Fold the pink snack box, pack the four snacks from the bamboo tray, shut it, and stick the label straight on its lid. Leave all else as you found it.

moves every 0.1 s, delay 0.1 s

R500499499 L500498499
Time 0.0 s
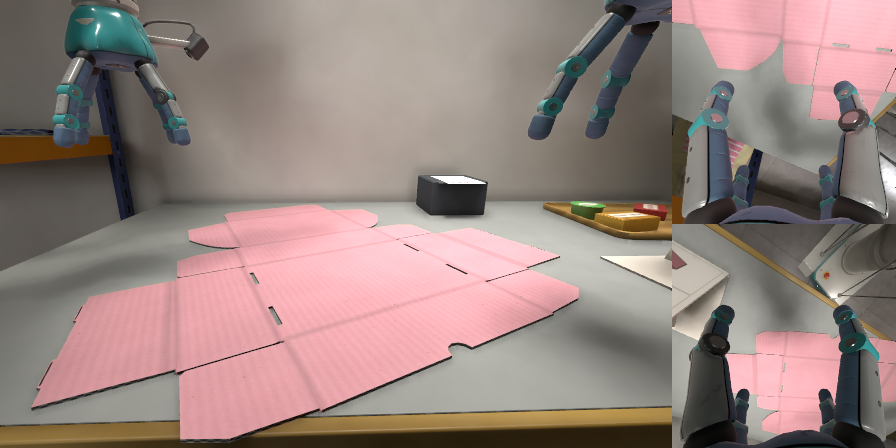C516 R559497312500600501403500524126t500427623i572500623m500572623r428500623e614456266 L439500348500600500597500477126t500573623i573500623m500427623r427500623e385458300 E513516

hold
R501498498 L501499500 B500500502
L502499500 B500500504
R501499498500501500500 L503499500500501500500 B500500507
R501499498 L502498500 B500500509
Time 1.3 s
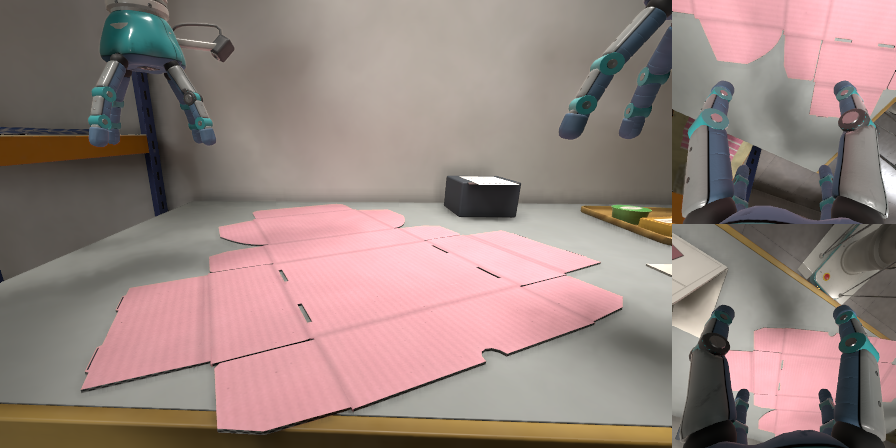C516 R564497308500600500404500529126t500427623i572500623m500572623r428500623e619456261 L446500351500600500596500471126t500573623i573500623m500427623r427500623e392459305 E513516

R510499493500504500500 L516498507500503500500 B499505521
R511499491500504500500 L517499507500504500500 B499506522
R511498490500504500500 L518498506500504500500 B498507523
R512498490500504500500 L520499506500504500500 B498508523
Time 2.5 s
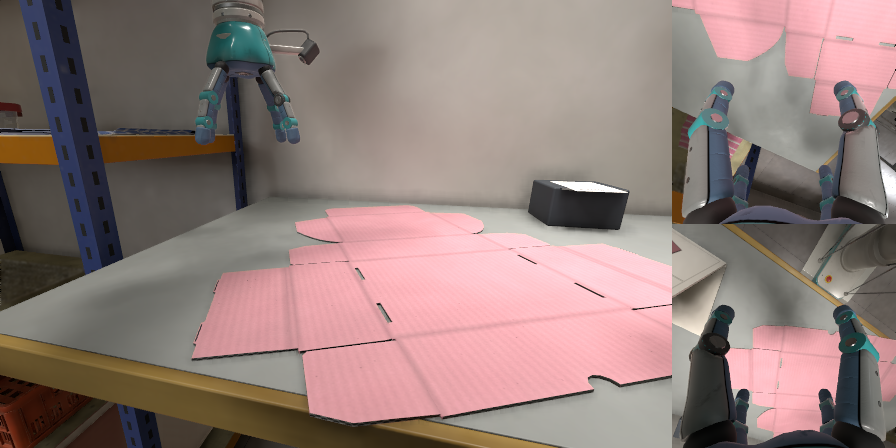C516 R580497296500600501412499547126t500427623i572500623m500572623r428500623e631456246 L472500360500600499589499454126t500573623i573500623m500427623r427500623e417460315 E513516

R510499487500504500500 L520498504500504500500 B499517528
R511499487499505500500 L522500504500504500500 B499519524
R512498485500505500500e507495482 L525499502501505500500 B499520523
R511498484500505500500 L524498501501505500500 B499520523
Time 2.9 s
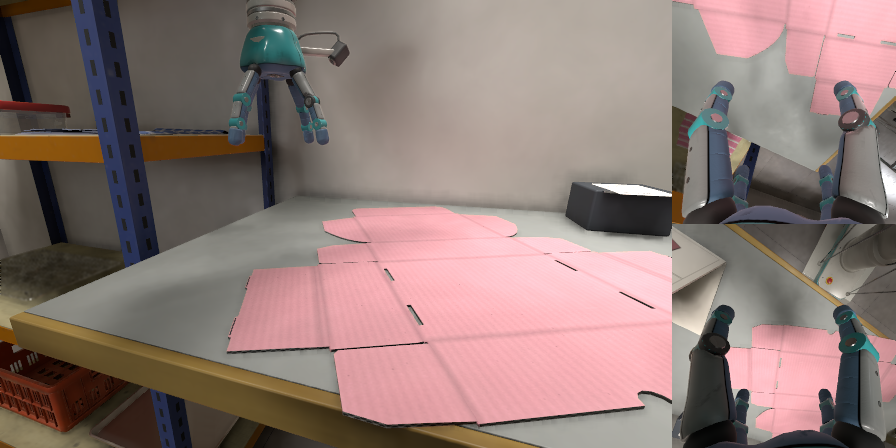C516 R585497290500600500415500553126t500427623i572500623m500572623r428500623e635455239 L482501362500600499585499448126t500573623i573500623m500427623r427500623e427460317 E513516

R510498485500504500500 L521497501500505500500 B499521524
R509499487500504500500 L520499501500504500500 B499522523
R508498488500504500500 L518499500500504500500 B500523523
R507498488500504500500 L517498500500504500500 B501524523
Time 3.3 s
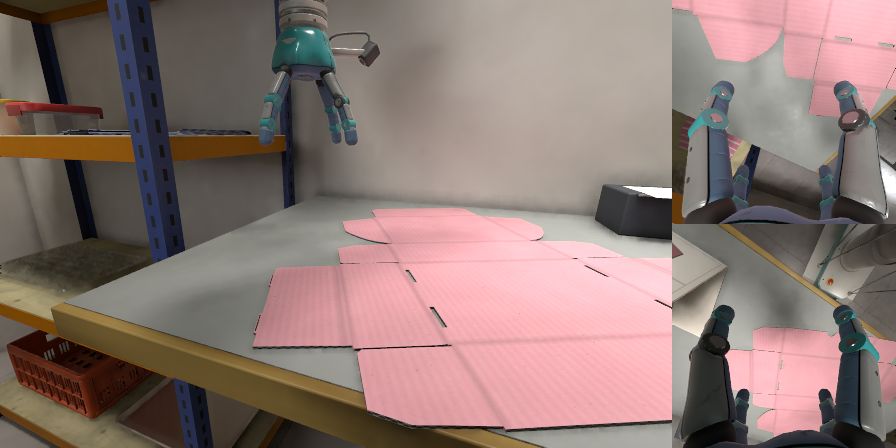C516 R589497284500600501419500558126t500427623i572500623m500572623r428500623e638454231 L491501363500600499582500442126t500573623i573500623m500427623r427500623e437460317 E513516

R506499489500503500500 L516499501500503499500 B501525520
R507499488500503500500 L518500500500503500500 B501526517
R507498486500504500500 L518498498500504500500 B502526518
R505499489500503500500 L514498498 B503527517
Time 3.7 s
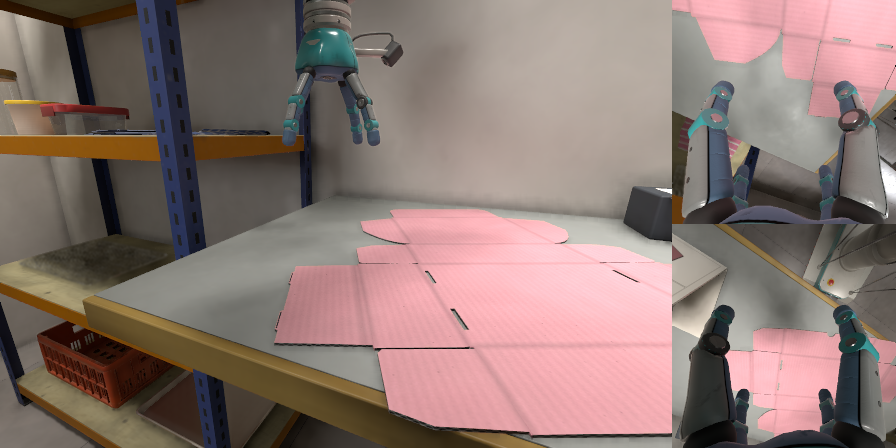C516 R592497280500600501422500562126t500427623i572500623m500572623r428500623e639453225 L498501363500600499578500438126t500573623i573500623m500427623r427500623e445460316 E513516

R505499492500503500500 L511499500500502500500 B503527513
R505499491500503500500 L512499499501503500500 B503528510
R504498490 L511497497501503500500 B504528510
R502498494500501500500 L507498499 B505528509
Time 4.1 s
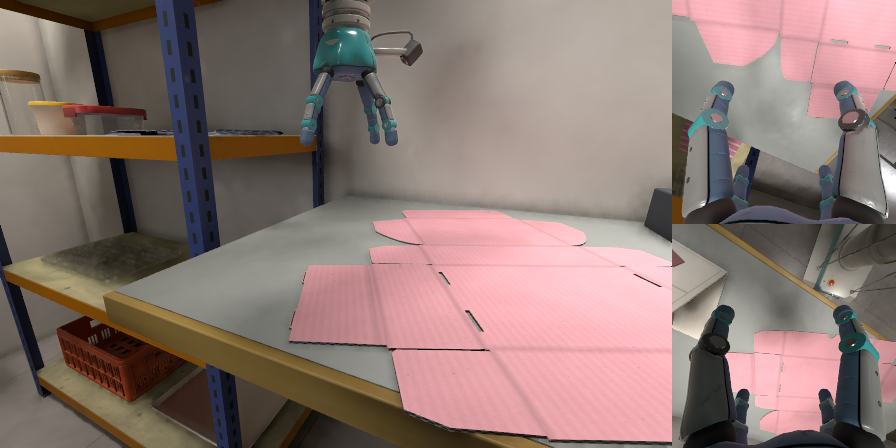C516 R594497276500600501425499566126t500427623i572500623m500572623r428500623e640453220 L504500363500600499576500435126t500573623i573500623m500427623r427500623e452460314 E513516

R502499496500501500500 L506500500500501500500
R503499493500502500500 L508499499500502500500
R503498492500502500500 L509497497
R502499495 L506498499500501500500
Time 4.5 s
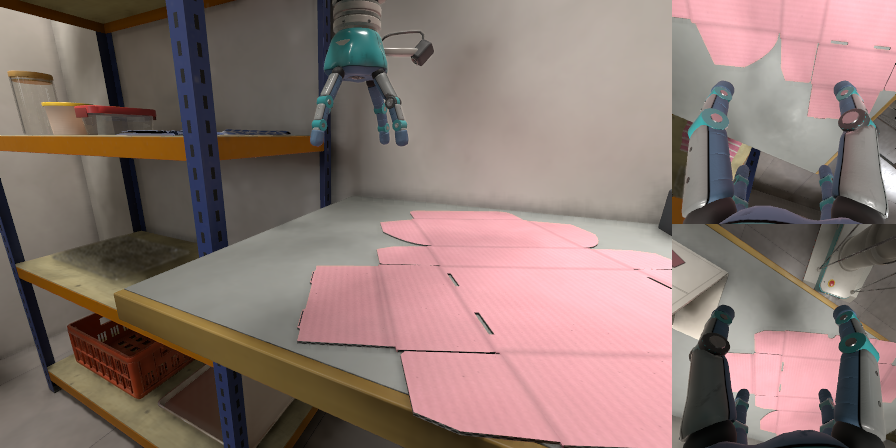C516 R595497273500600501426500567126t500427623i572500623m500572623r428500623e641452218 L507500363500600499574500433126t500573623i573500623m500427623r427500623e457460313 E513516

hold
L500499499
hold
hold
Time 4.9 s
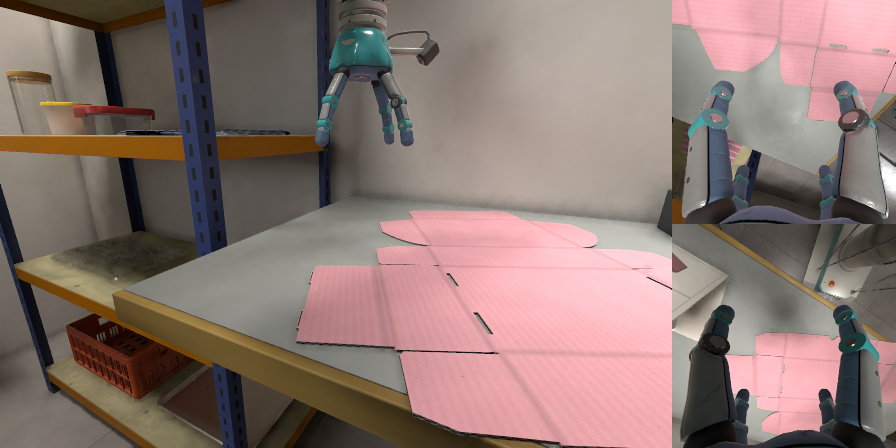C516 R596498273500600501427500568126t500427623i572500623m500572623r428500623e641452216 L508501363500600499574500433126t500573623i573500623m500427623r427500623e459460312 E513516

hold
R499498500 L499499500
L498499500
R500499499 L500498499 B500500500 E499501
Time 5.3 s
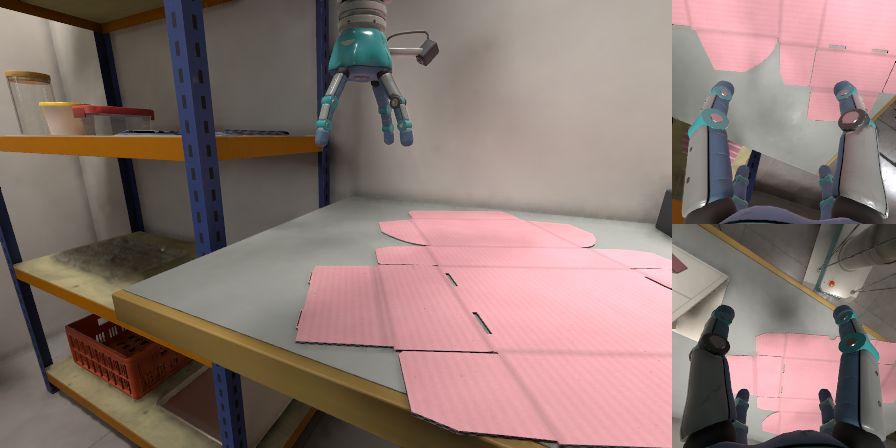C516 R595497273500600501426500568126t500427623i572500623m500572623r428500623e641452216 L508501363500600499574500433126t500573623i573500623m500427623r427500623e459460312 E513516

E487516
L498496498 E466542
R501499499 L503500499500501500500 E447565
R502500499500501500500 L504501500 E442571
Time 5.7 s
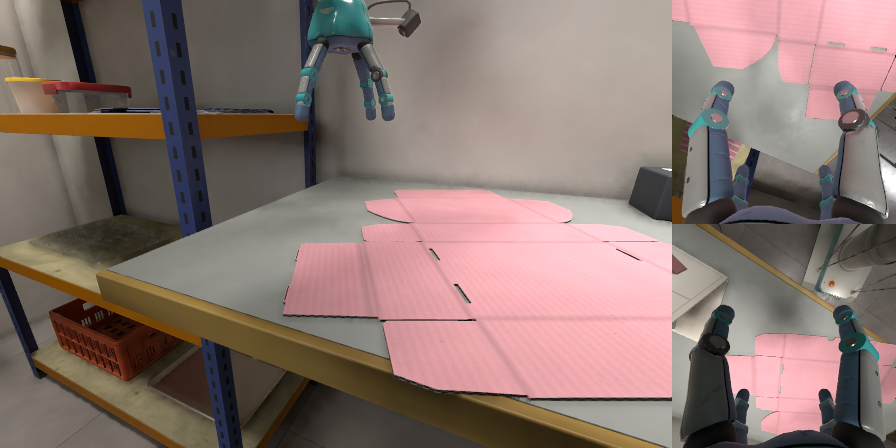C521 R592495280500600501422500562126t500427623i572500623m500572623r428500623e641450227 L498498363500600499579499438126t500573623i573500623m500427623r427500623e452457308 E509521

E456554
R499498498500500500500 L498497498
R498499502
R499499502500499500500 L498499500500499500500
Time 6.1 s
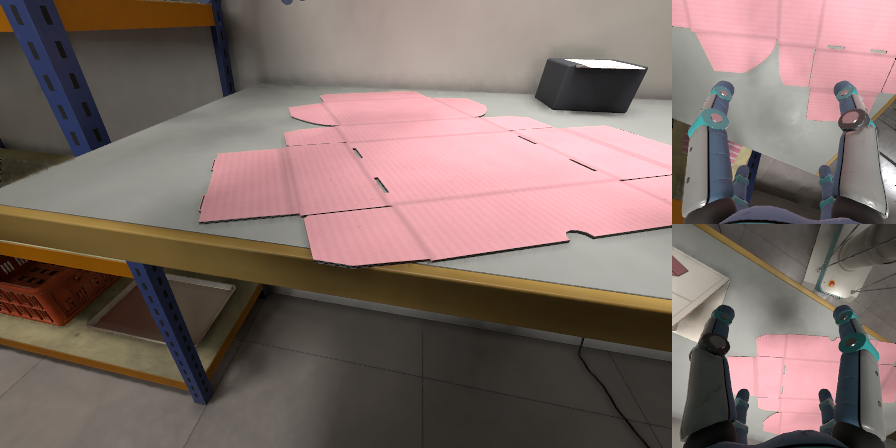C534 R581491296500600501412500547126t500427623i572500623m500572623r428500623e639445253 L474494362500600499588500453126t500573623i573500623m500427623r427500623e440453300 E499534

hold
R500498498
hold
hold
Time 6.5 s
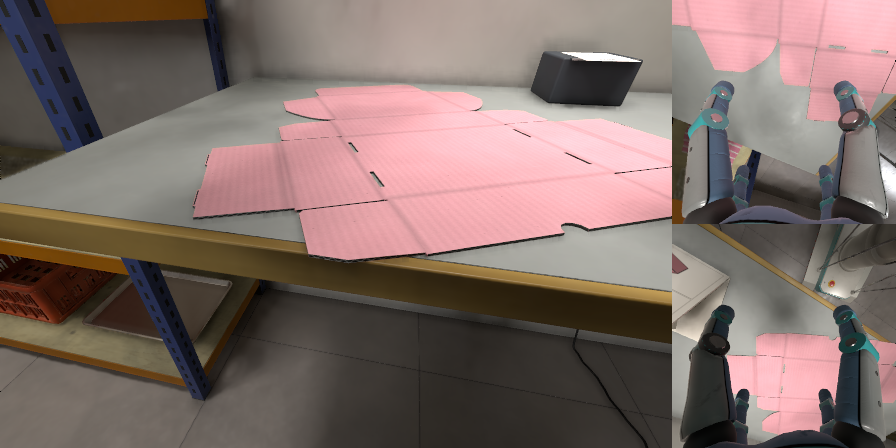C534 R581490297500600501411500546126t500427623i572500623m500572623r428500623e639445254 L473493362500600499589500454126t500573623i573500623m500427623r427500623e438453299 E498534

hold
L503499499501500498500
L508499500501500495500
L512500500501500493500
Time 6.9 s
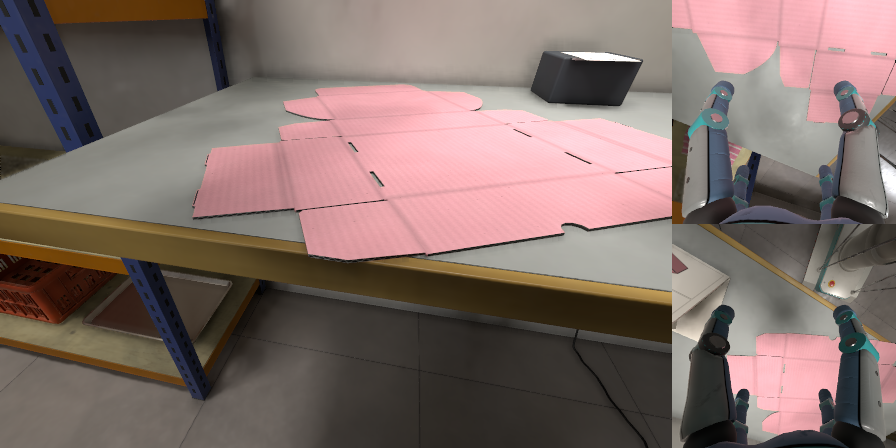C534 R581490297500600501411500546126t500427623i572500623m500572623r428500623e639445254 L474494362502600500589498454126t500573623i573500623m500427623r427500623e438453300 E498534

L517500499502500491500e494499500
Re499499500 L522499499502500488500e492497500
L526497498502499485500e492497500
L530497496501498482500e489501501
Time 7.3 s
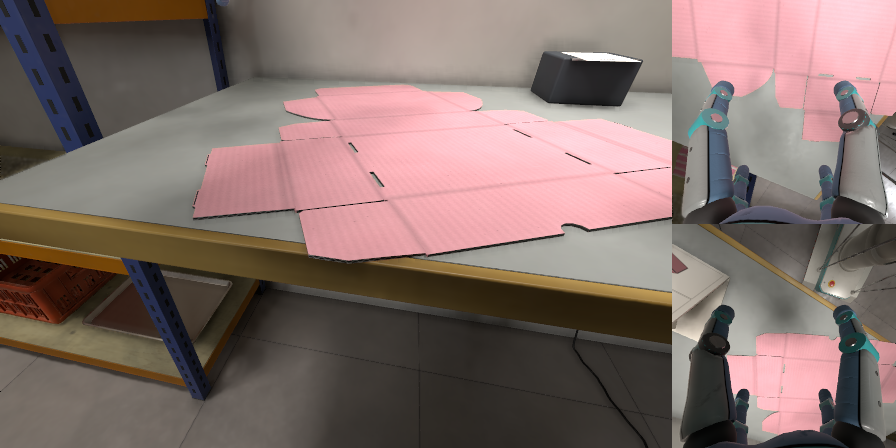C534 R581490297500600501411500546126t500427623i572500623m500572623r428500623e639445254 L482494362517598502588486454126t500573623i573500623m500427623r427500623e436452300 E498534

L533494494500497480500e488501501
L535491492498496477500e488500500
L537489490496494476500e487501499
L537487488494492474500e485502500
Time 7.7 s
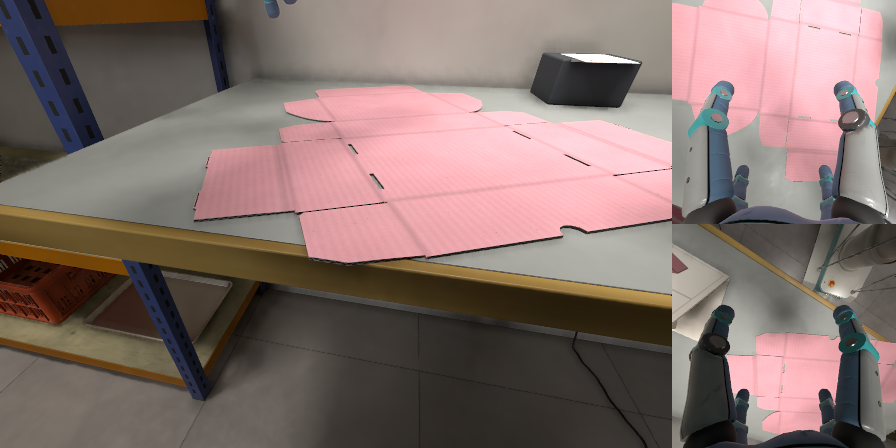C534 R581491297500600501411500546126t500427623i572500623m500572623r428500623e639445254 L498492360546589503582459459126t500573623i573500623m500427623r427500623e431453300 E498534

L535482487491490473500e484501499
R499498499e500500500 L532479486488488472500e483500499
Re500502501 L528478488485485472500e482500498
L522478491481482472500e481501498
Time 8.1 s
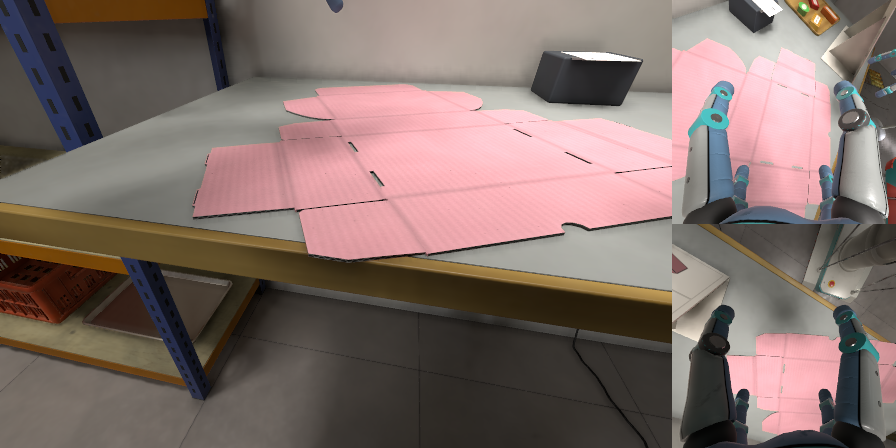C534 R581490297500600501411500546126t500427623i572500623m500572623r428500623e639445254 L513484355577564502563425480126t500573623i573500623m500427623r427500623e425452299 E498534

L516480495477479473500e481501497
L509482500474477474500e482500497
L502487504472475476500e481503497
L495494508469472479500e481502496
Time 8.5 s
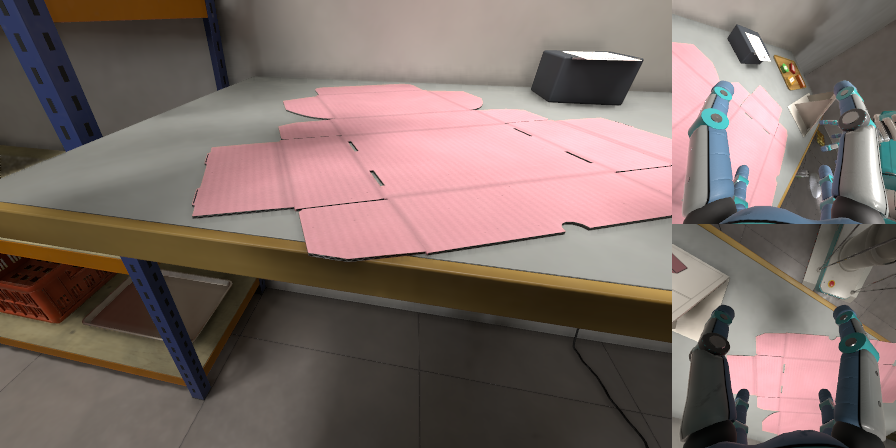C534 R581490297500600501411500546126t500427623i572500623m500572623r428500623e639445254 L519475354593533514529407525126t500573623i573500623m500427623r427500623e417452298 E498534

L491502510467471482500e485499496
L491506508467471485500e490494496
L495508502468472489500
L499509495470473492500
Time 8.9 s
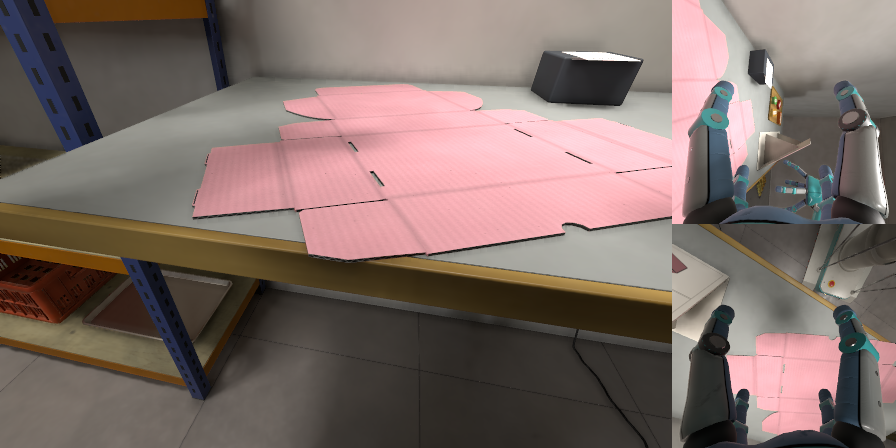C534 R581490297500600501411500546126t500427623i572500623m500572623r428500623e639445254 L516477359588522541486429569126t500573623i573500623m500427623r427500623e411451296 E498534

L503512488472474496500
L502516482473476500500e512481498
R501499499 L499520475475477504500e513482498
L493524470476478508500e513484498
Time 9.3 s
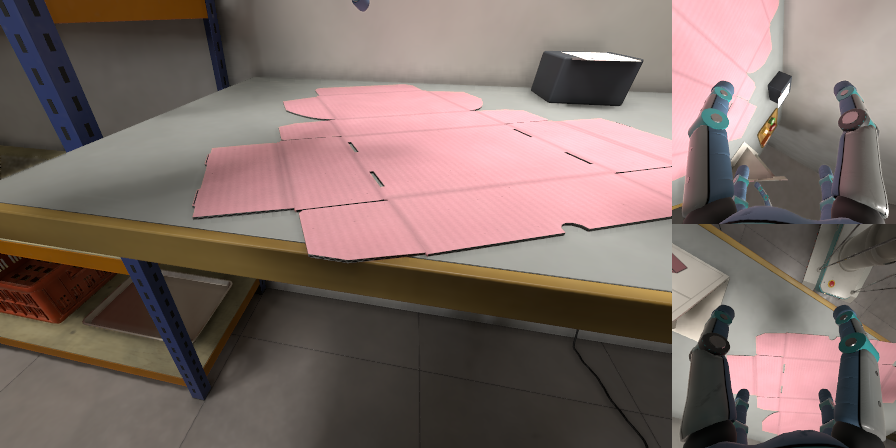C534 R581490297500600501411500546126t500427623i572500623m500572623r428500623e639445254 L516484353570539559454462580126t500573623i573500623m500427623r427500623e413445295 E498534

L486526467478479511500
L480527464480480514500
L475526461482481516500
L471523461484482517500
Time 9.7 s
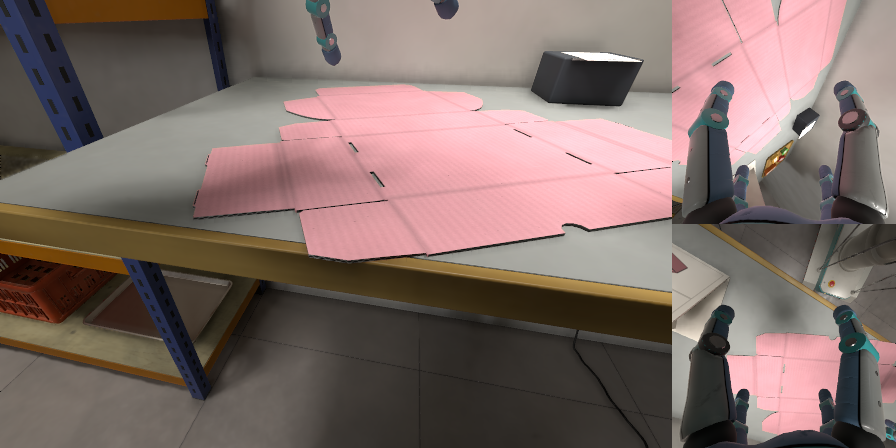C534 R581491297500600501411500546126t500427623i572500623m500572623r428500623e639445254 L509496339543568560435477572126t500573623i573500623m500427623r427500623e418438294 E498534

L469519462487484517500
L468515463489486517500
L468511465490487517500
L469507469492489517500
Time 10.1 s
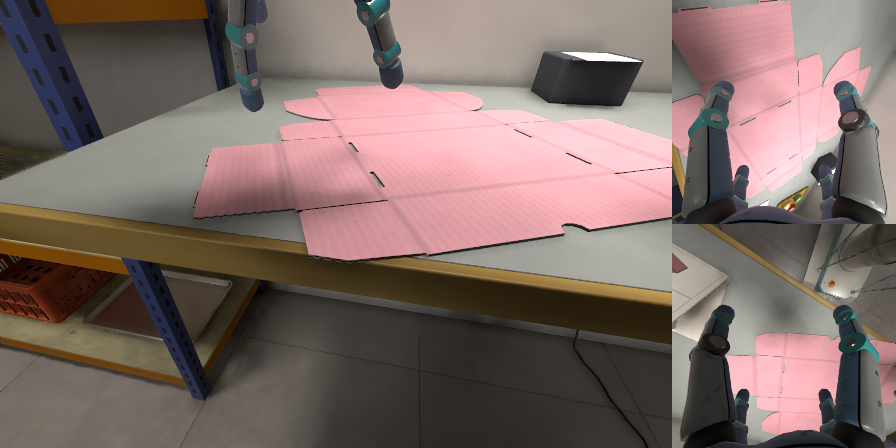C534 R581491297500600501411500546126t500427623i572500623m500572623r428500623e639445254 L494505322511585552425473560126t500573623i573500623m500427623r427500623e422431292 E498534

L472504473494491515500e506495498
L475501477495492513500
L479500481496494511500
L485499486498496508500
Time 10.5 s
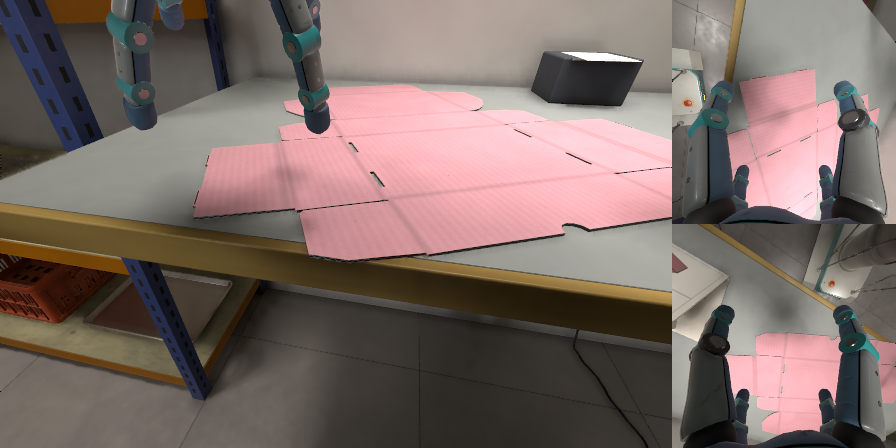C534 R581491297500600501411500546126t500427623i572500623m500572623r428500623e639445254 L482507311486589544424462553126t500573623i573500623m500427623r427500623e425428291 E498534

L490499490499497506500
L495498495
hold
hold
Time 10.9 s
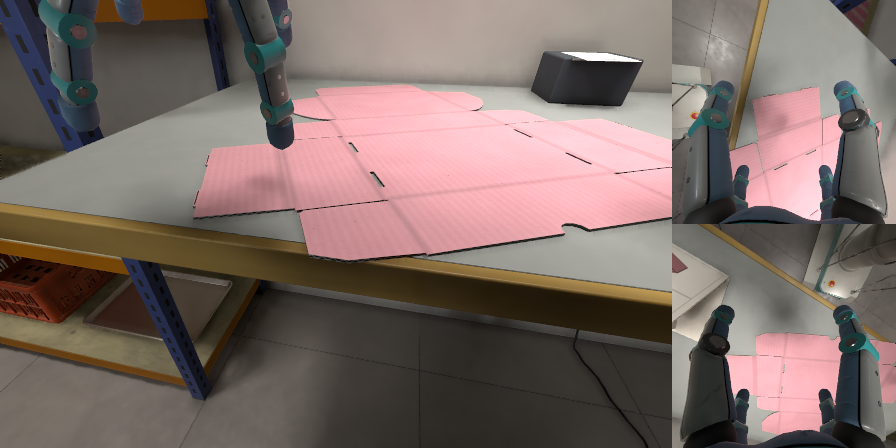C534 R581491297500600501411500546126t500427623i572500623m500572623r428500623e639445254 L478507308478588542425457551126t500573623i573500623m500427623r427500623e426426290 E498534

hold
hold
hold
L500498499
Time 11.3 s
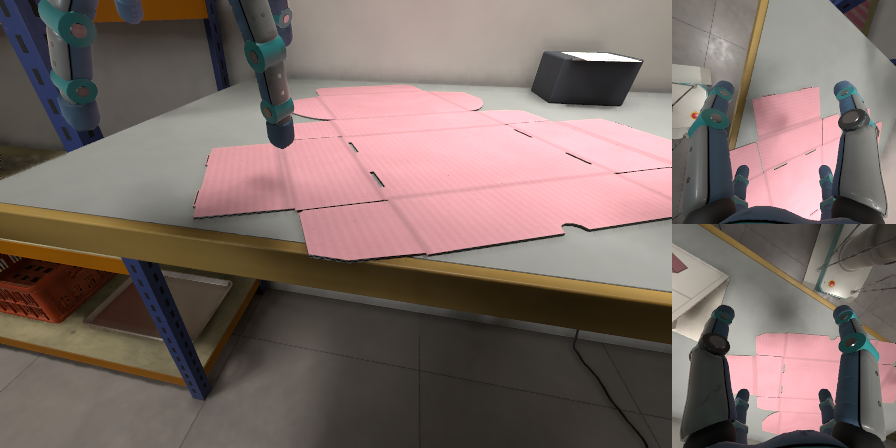C534 R581491297500600501411500546126t500427623i572500623m500572623r428500623e639445254 L478507308478588542425457551126t500573623i573500623m500427623r427500623e426426290 E498534

L500497499
hold
hold
hold
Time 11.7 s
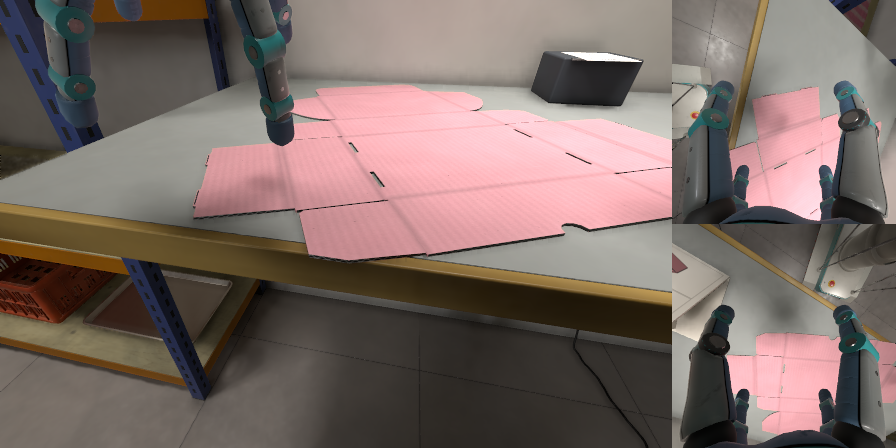C534 R581491297500600501411500546126t500427623i572500623m500572623r428500623e639445254 L478506308478588542425457551126t500573623i573500623m500427623r427500623e426426290 E498534

hold
R500499499 L500500499
Re500498500 Le501500502
Re500496500 Le502498502
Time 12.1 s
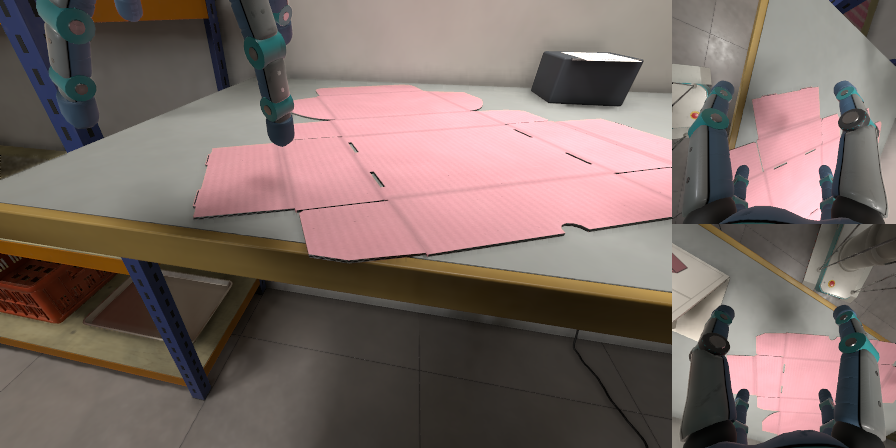C534 R581491297500600501411500546126t500427623i572500623m500572623r428500623e639445254 L478507308478588542425457551126t500573623i573500623m500427623r427500623e426426290 E498534

Re500493500 Le503496502
R500500499e500492500 Le503496502
Re501491500 Le504495503
Re501490500 Le504494503
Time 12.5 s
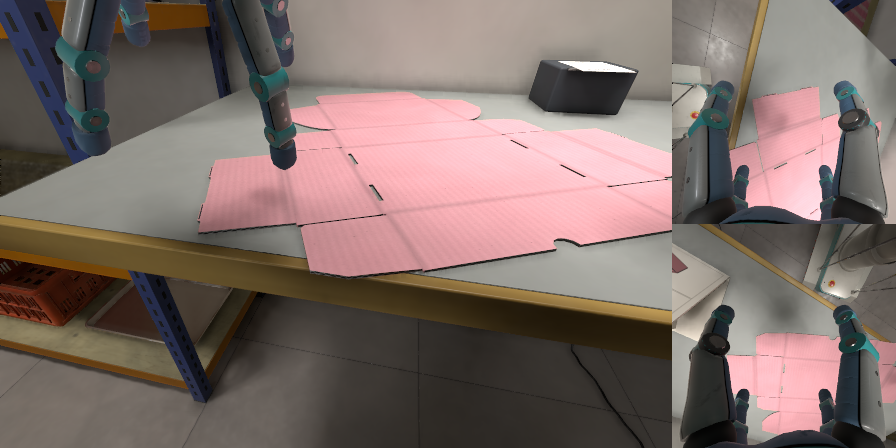C534 R581495297500600501411500546126t500427623i572500623m500572623r428500623e639447254 L478511308478588542425457551126t500573623i573500623m500427623r427500623e427429290 E498534

R500499499e501488500 Le505494503
Re500488500 L500500499e505494503
Re500487500 Le505493503
Re501488501 L501499499499500500500e505493503
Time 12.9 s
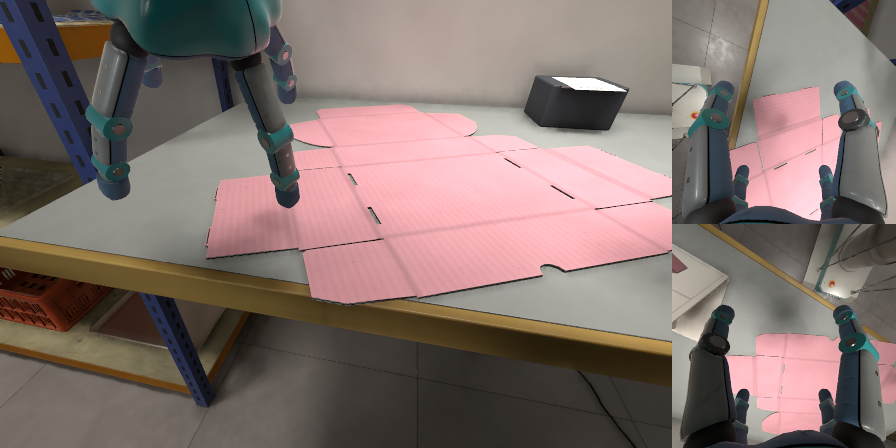C534 R581502297500600501411500546126t500427623i572500623m500572623r428500623e639449254 L478519308478588542425457551126t500573623i573500623m500427623r427500623e429433292 E498534

Re501487501 Le505493504
Re500486502 Le506493504
Re500486502 Le506493503
R500499498e500488502 Le505494503
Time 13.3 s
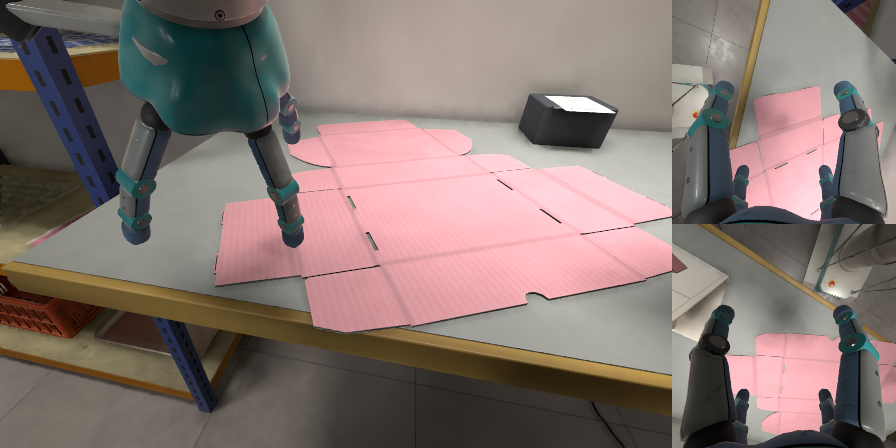C534 R581512298500600501411500546126t500427623i572500623m500572623r428500623e640453255 L479528308478588541425458551126t500573623i573500623m500427623r427500623e431439293 E498534

Re500489502 Le505494503
Re500488503 Le505494503
Re500487503 Le505494503
Re499487503 Le505494503
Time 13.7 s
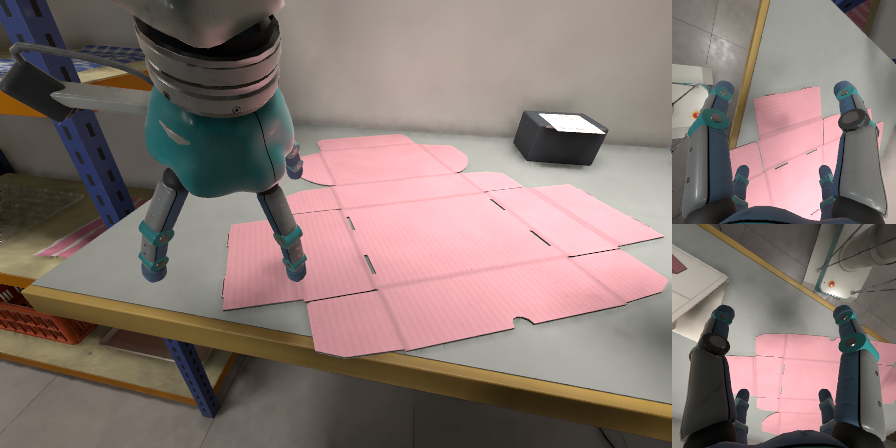C534 R581520297500600501411500546126t500427623i572500623m500572623r428500623e640456256 L478537308478588541426457551126t500573623i573500623m500427623r427500623e433445295 E498534

Re499488503 L500499498e505494502
Re499490503 Le504495502
R500498499e500490503 L501498499e504495502
Re499489503 Le504495502
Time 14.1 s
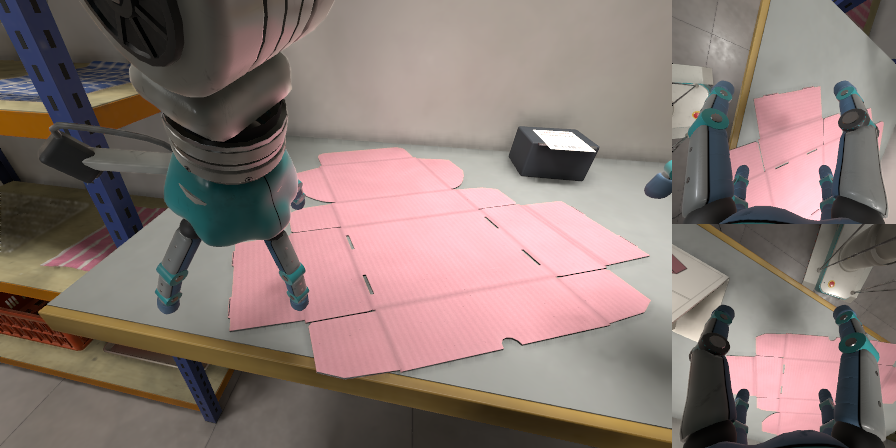C534 R581529298500600501411500546126t500427623i572500623m500572623r428500623e639459257 L478545308478588541426457551126t500573623i573500623m500427623r427500623e436451296 E498534

Re499490503 Le503496502
Re499491503 Le503496501
Re499493502 L500498499e503496501
R500498499e500495502 L500498499e502496500
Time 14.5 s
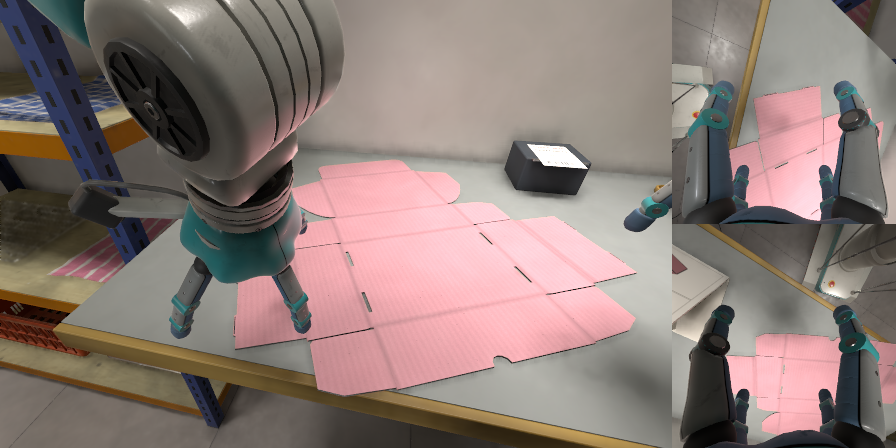C534 R581537298500600501411500546126t500427623i572500623m500572623r428500623e639463259 L479553308478588541426457551126t500573623i573500623m500427623r427500623e437457296 E498534

Re500496501
L500498499
hold
hold
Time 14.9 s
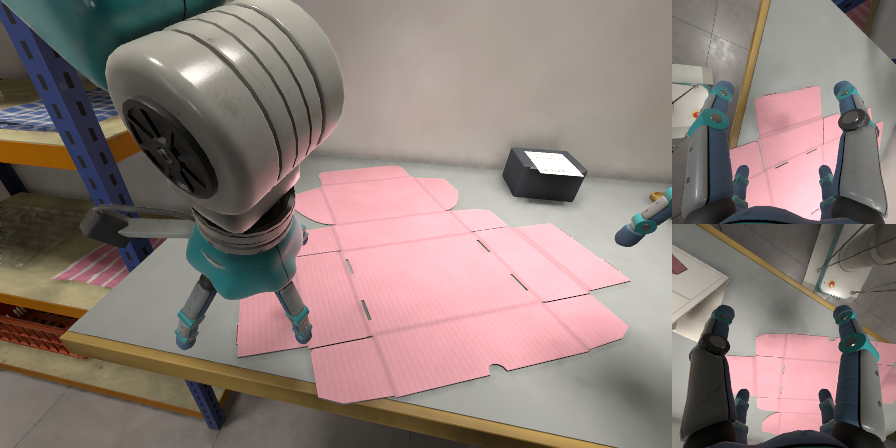C534 R581540298500600501411500546126t500427623i572500623m500572623r428500623e639464259 L478556308478588542426457551126t500573623i573500623m500427623r427500623e438459296 E498534

hold
hold
hold
E501507
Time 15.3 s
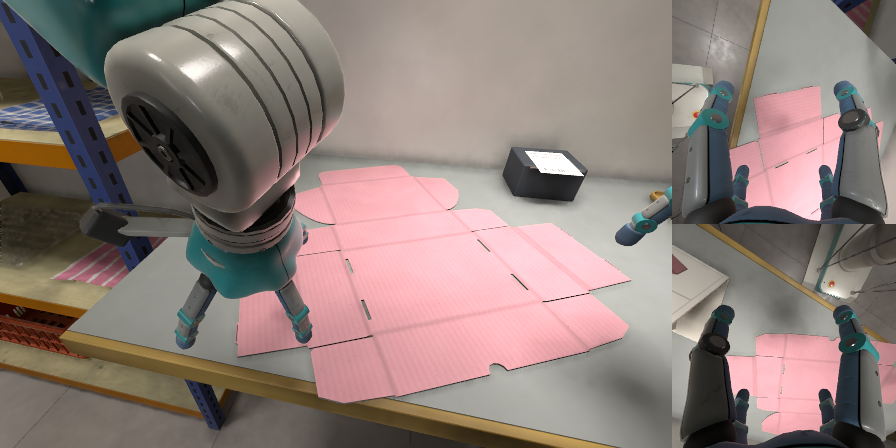C534 R581540298500600501411500546126t500427623i572500623m500572623r428500623e639464259 L479556308478588542426457551126t500573623i573500623m500427623r427500623e438459296 E498534

E505527
E509552
E511566
E510557
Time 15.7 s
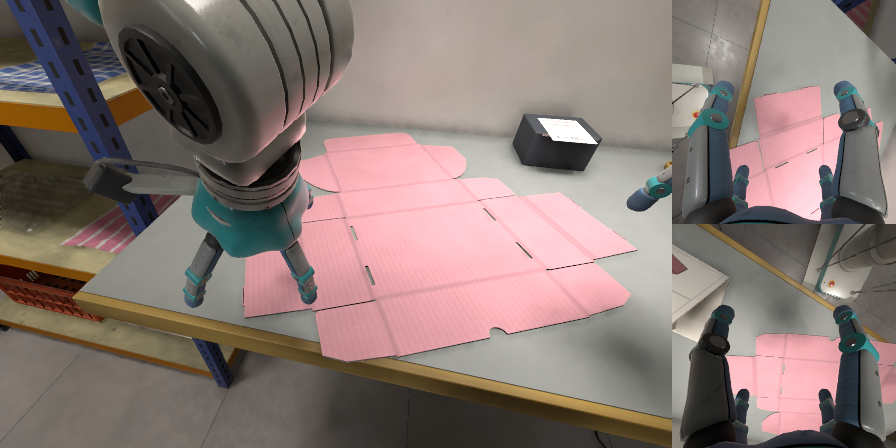C541 R582537297500600501412500548126t500427623i572500623m500572623r428500623e639462257 L480553310479588542427457553126t500573623i573500623m500427623r427500623e440457299 E500542

hold
hold
hold
hold
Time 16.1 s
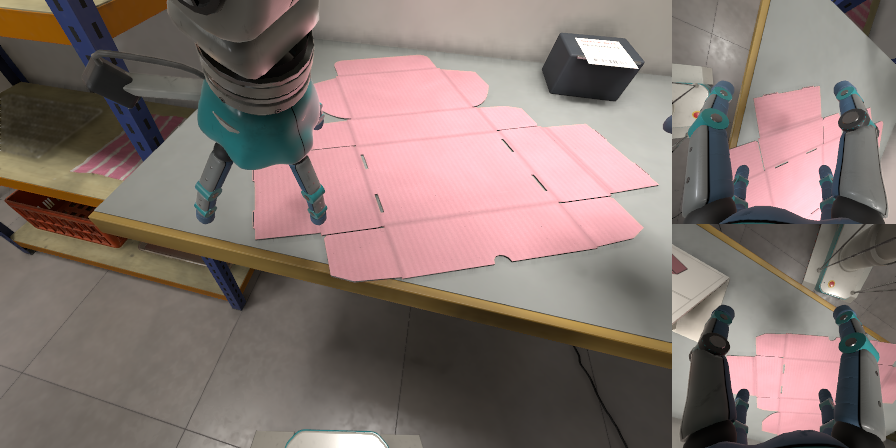C550 R584534296500600501414500551126t500427623i572500623m500572623r428500623e640459255 L483550312480588543428457555126t500573623i573500623m500427623r427500623e442454302 E501551

hold
hold
hold
R502505522505497499500t500508500i492500500m500492500r508500500 L500503500t500492500i491500500m500509500r509500500
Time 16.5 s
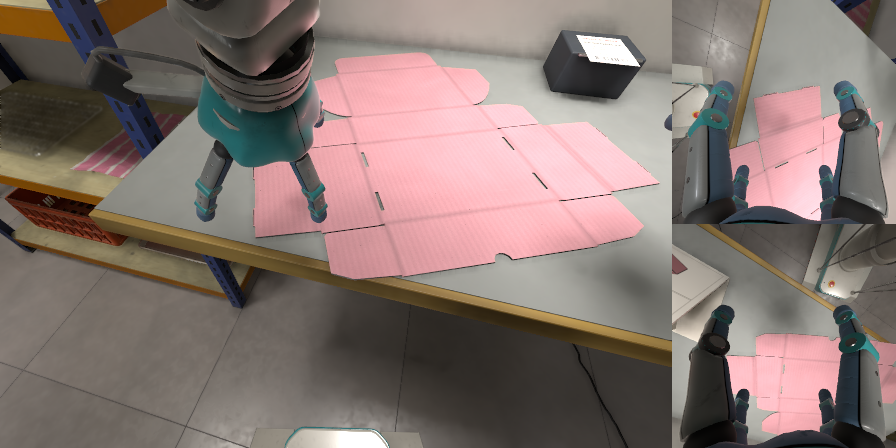C551 R584534296500600501414500551126t500427623i572500623m500572623r428500623e640459255 L483550312480588543428457555126t500573623i573500623m500427623r427500623e442454302 E501551

R505512544510494497500t500512500i488500500m500488500r512500500 L500508500t500488500i488500500m500512500r512500500
R506515552511493496500t500511500i489500500m500489500r511500500 L500510500t500489500i489500500m500511500r511500500
R506514549511493496500t500509499i490500499m500490499r510500499 L500510500500500499500t500491499i490500499m500510499r510500499
R505513547512493496500t500506500i490500500m500490500r510500500 L499509500t500493500i496500500m500504500r504500500
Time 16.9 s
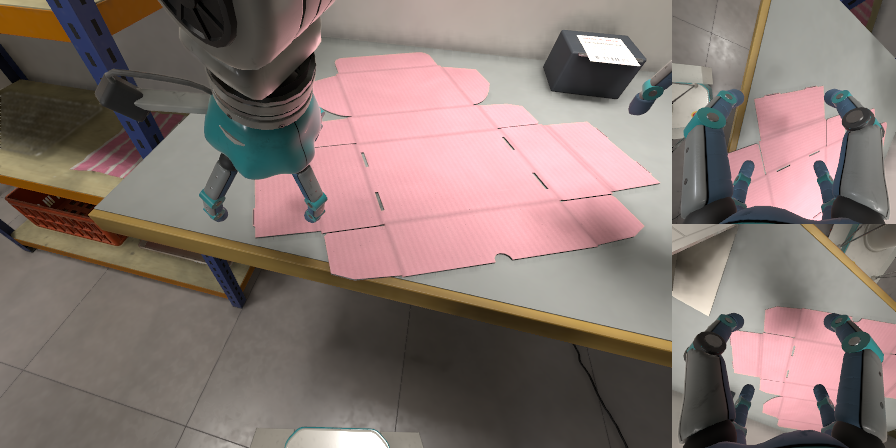C551 R586539314504599513410498543109t500439623i561500624m500561624r439500624e637463261 L483554312480588543428457555109t500561623i561500623m500439623r439500623e442456302 E501551

R505513547512493496500t500505500i489500500m500489500r511500500e488512517 L499509500i496500500m500504500r504500500
R506513548511493497500t500505500i489500500m500489500r511500500e487511517 L500509500t500502501i493500501m500507501r507500501
R506513549511493497500t500506500i496500500m500496500r504500500e486512517 L500509500t500488501i473500498m500527498r527500498
R506514550512492496500t500508500i496500500m500496500r504500500 L500507500t500499500i499500500m500501500r501500500
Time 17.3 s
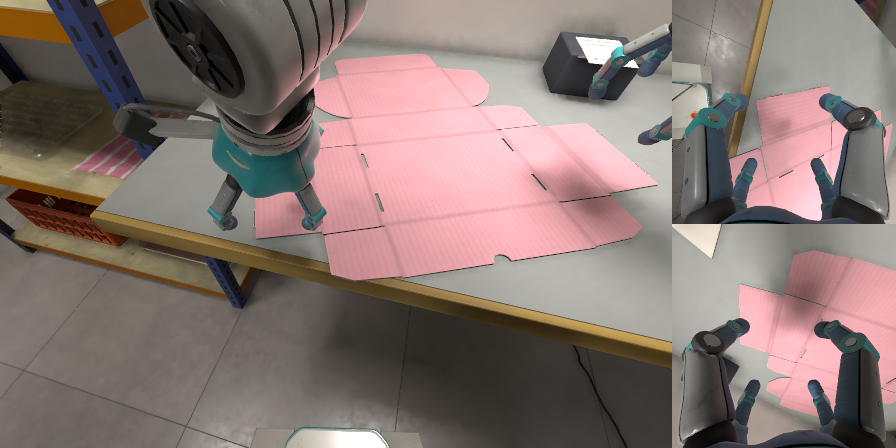C551 R589546336506595530406496533090t500446623i549500623m500549623r451500623e632469268 L482559313481588543428458555098t500557624i554500624m500446624r446500624e443460303 E501551

R506514551513492496500t500503500i499500500m500499500r501500500 L500507500t500490499i489500499m500511499r511500499
R506515550512493496500t500506500i483500498m500483498r517500498 L500518499t500504499i513500500m500487500r487500500
R506514549512493497500t500499500i498500500m500498500r502500500 L500528499
R505513548512493497500t500503500 L500527499
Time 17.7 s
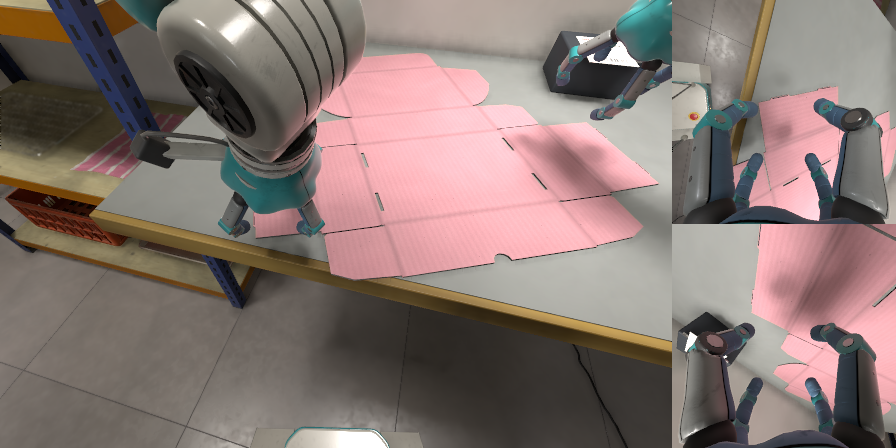C551 R591552358507588546402497522076t500452623i542500623m500542623r458500623e625476276 L482565313480588543428458555085t500551623i547500624m500453624r453500624e443465303 E501551

R505513548511493496500 L500519499500499500500
R506513547511493496500 L500509499
R506516545511494497500
R503524529507496498500 Lm500493501
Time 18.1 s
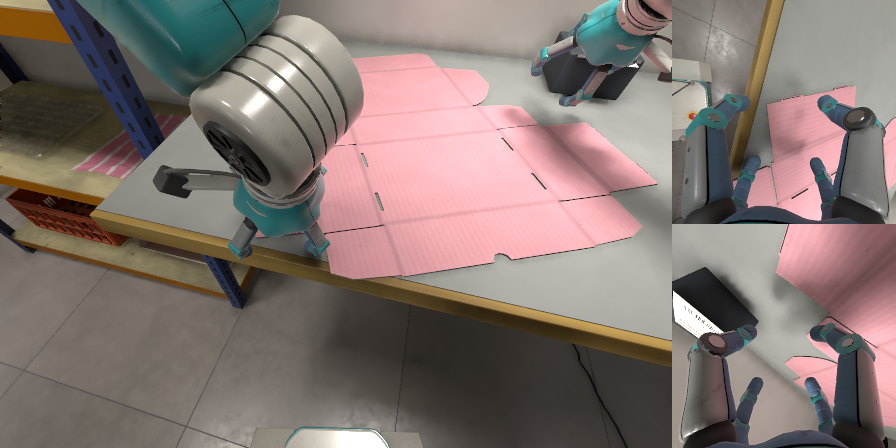C551 R594558379506579561401500511078t500454623i545500623m500545623r455500623e614485283 L483571313481589542427459555090t500554623i555500623m500451622r445500623e445471302 E501551

R500530510 Lm500492501
R500527500 Lm500490501
R500519499 Lm500489501
R500510500 Lm500488501
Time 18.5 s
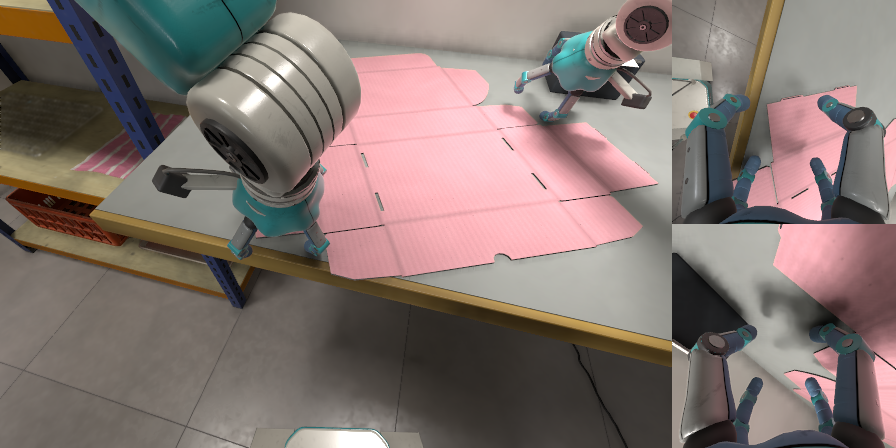C551 R594569384506577564400500508078t500454623i542500623m500545623r455500623e602495286 L483571313482589542427459555090t500554623i555500623m500451623r445500623e444471302 E501551

Ri507500501 Lm500487500
Ri510500502 Lm500487500
Ri512500502 Lm500486500
R499504499i514500502 L499504502m500485500
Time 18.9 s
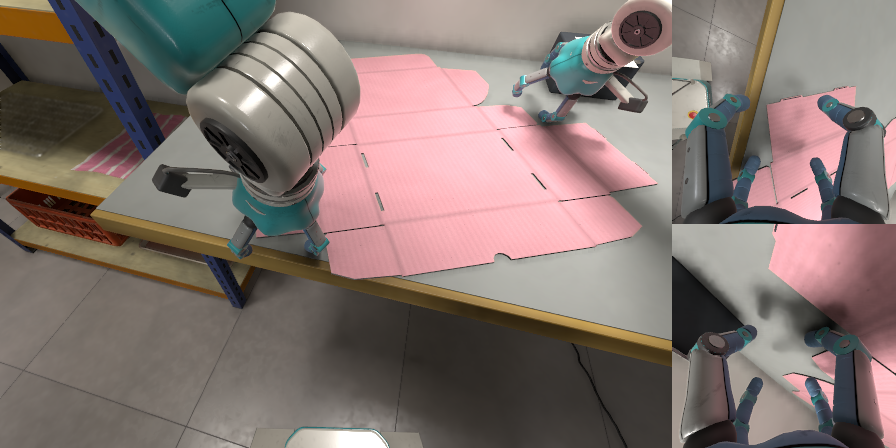C550 R594570384506577563400501508078t500454623i537500622m500545623r455500623e601496287 L483571313482589542427459555091t500554623i555500623m500450623r445500623e444471303 E501551

R494502491i516500502e511496497 L505502509m500484499
R487500482i517500502e520492493 L508500517m500483499
R483500478500503501500i519500501 L496500513501502502500m500483499
R480501477500505501500i519500500 L479501504501504501500m500485498
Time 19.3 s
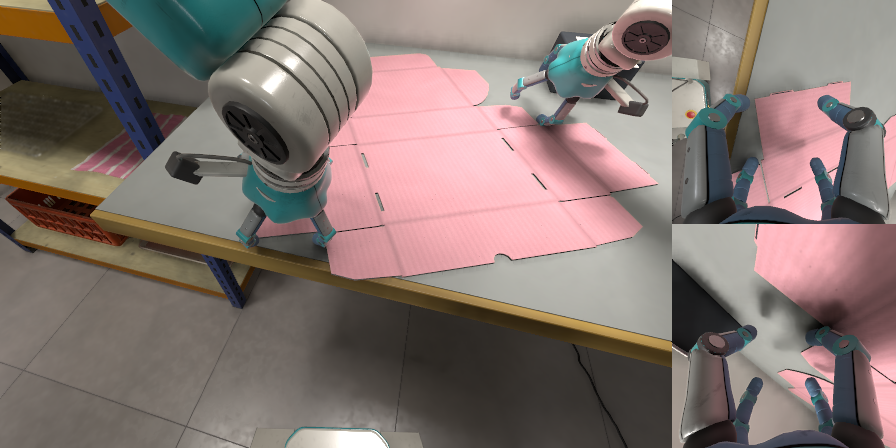C551 R591569380506577564400501509078t500454623i540500623m500545623r455500623e605494285 L485570317482589542428459556096t500554623i555500623m500445623r445500623e445471302 E501551

R476502476500505501500i520500499 L468503499501505501500
R475502476500505501500i520500499 L465504498501505502500m500494499e483496502
R475503476500505501500i520500499 L466504498502505503500m500499500
R475503476500506501500i520500498 L466504498502505503500m500503502
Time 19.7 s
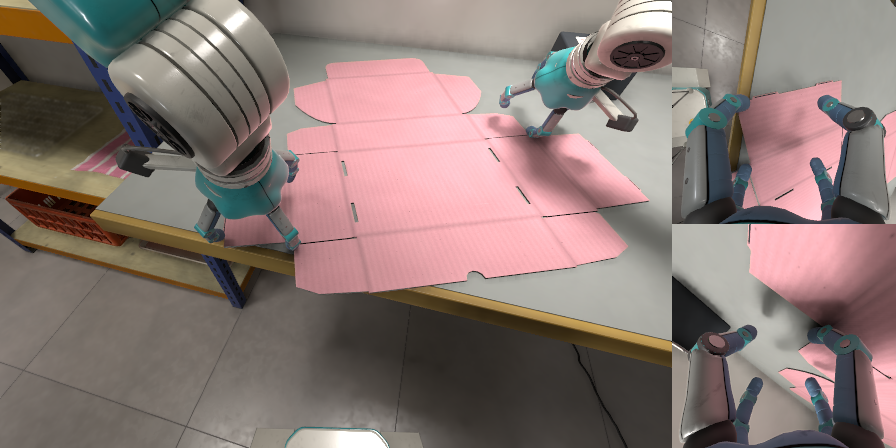C551 R583569371511576564401501516078t500454623i542500624m500545623r455500623e610494282 L473570317486589543431460561108t500554623i555500623m500433621r445500623e436467304 E501551

R474503475500506501500i521500498 L466504498501505503500m500506502
R473503476500505501500i522500498 L466504498501505503500m500508503
R474504475499505501500 L467504499502505503500m500509502
R474504475499506501500i521500498 L468504500502505502500m500509502e469507496
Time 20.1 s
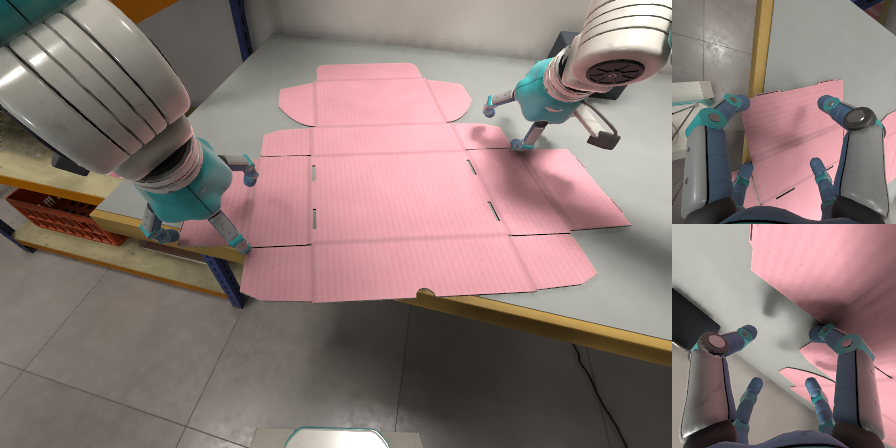C551 R574568362516576563403501523078t500454623i544500623m500545623r455500623e610496281 L460570316489589543436460566104t500554623i555500623m500437622r445500623e426464304 E501551

R473504475500506501500 L468505500502505502500m500509502e464510494
R473503475500506501500i522500498 L468506500502504502500e462514491
R474504474500505501500i523500497 L469506500502505502500m500504501e460514488
R473504474500505501500 L471504500502505501500e461511486
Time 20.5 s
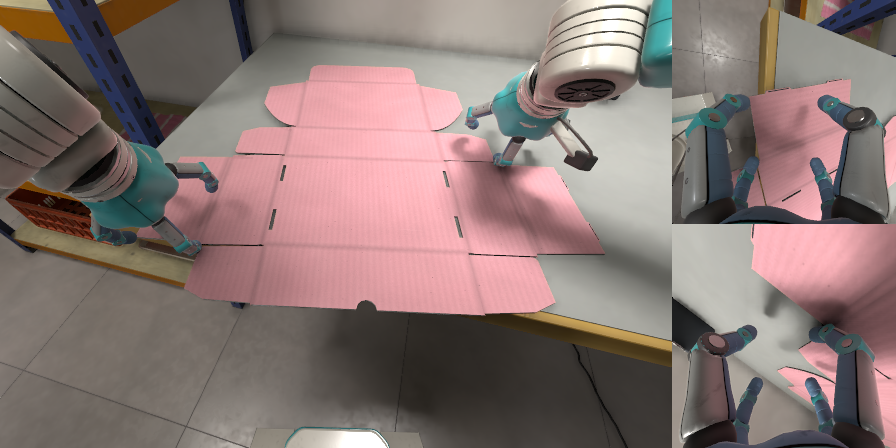C551 R564569353521576561405501531078t500454623i544500623m500545623r455500623e608500281 L447572316491589545442459570093t500554623i555500623m500448624r445500623e411466301 E501551

R474503473499506501500 L472501499502505500500m500499500e464506485
R474503474499506501500i524500497 L473499499501505500500m500497500e466502484
R473503474500505501500 L473498499501505500500e470499484
R473503474500505501500 L473498499501505500500m500495499e470499482
